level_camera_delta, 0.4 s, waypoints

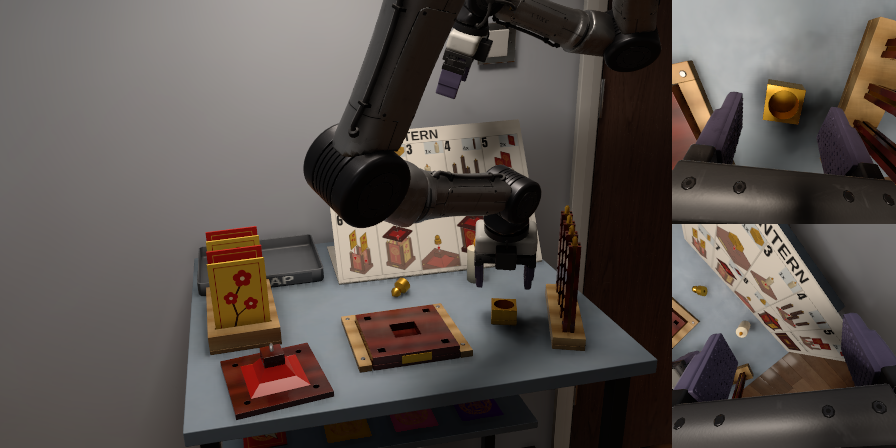R 213 224 1298, -25 94 24, 35 -14 92, 94. L 256 510 1021, 6 95 30, 98 0 -20, 68. Base. Camera 593, -2 36 93, 100 6 0

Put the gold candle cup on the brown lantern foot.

R500500500 L503551502500499500500 B500500500
